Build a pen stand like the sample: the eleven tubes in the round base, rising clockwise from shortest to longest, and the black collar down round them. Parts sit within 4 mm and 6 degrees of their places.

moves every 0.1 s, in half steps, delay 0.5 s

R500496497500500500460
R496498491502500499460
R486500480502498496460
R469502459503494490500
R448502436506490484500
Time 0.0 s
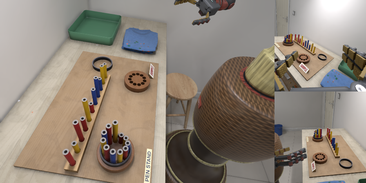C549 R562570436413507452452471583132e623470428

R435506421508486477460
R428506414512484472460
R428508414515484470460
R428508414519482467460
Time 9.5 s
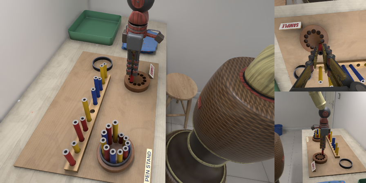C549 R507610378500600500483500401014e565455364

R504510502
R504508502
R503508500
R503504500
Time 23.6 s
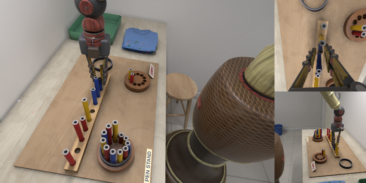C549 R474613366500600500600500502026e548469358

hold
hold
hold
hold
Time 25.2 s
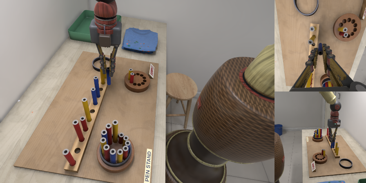C549 R485602368500600500600500501014e558460358

R546506514
R535498498
R517496493
hold
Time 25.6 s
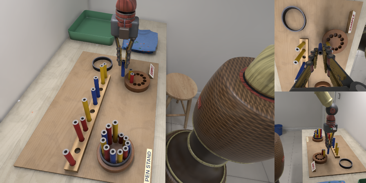C549 R498605385500600499600500497014e564457366

R503500500499500498500
hold
R503498500
R502498499
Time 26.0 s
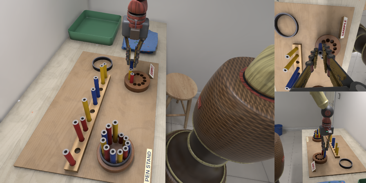C549 R506606388499600500600501497014e568455368

R502502496
R500506497
R502508499
R503508500
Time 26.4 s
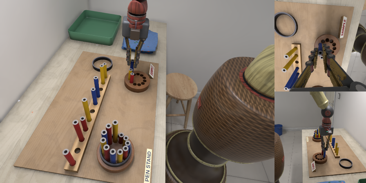C549 R507607388500600500600500497014e568455368

R503508500
R503508500
R501508502
R501508502
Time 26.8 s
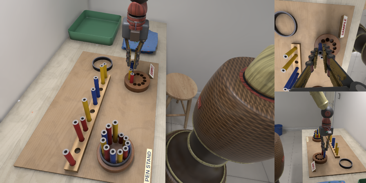C549 R506608387500600500600500497014e567456368

R501508502
R503508500
R503506500
R503502500
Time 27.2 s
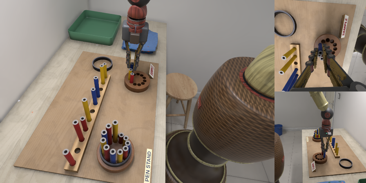C549 R506610387500600500600500497014e566457368

hold
hold
R501498502500500500510
R501498502500500500508
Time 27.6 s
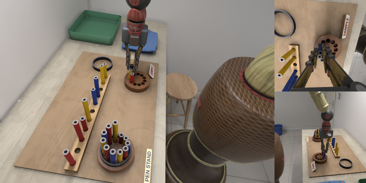C549 R506612387500600500600500497014e565458369

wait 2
R503496500
hold
R503494500500500500504
R503482500
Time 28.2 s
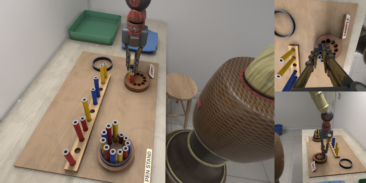C549 R506613387500600500600500497014e564459369

R502468499
R499450496
R497442485498502501500
R490448458
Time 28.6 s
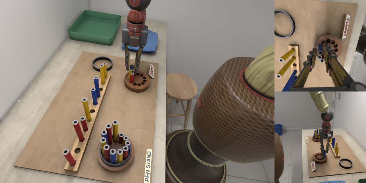C549 R506613387500600500600500497022e564459369

R482466429500502500500
R473480406502502499500
R469488397500504500500
R472496393497506500500
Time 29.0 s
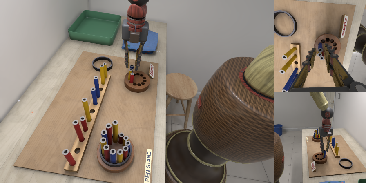C549 R506609387500600500600500497026e567456368

R472498393497506500500
R471498393498506501500
R471498393498506501500
R471500393498506501500
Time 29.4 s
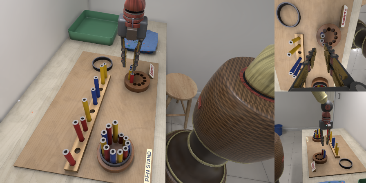C549 R502600374500600501600500495026e570452361

R470502394497504500500
R467502396497504500500
R461502403498504501500
R451504422498504501500
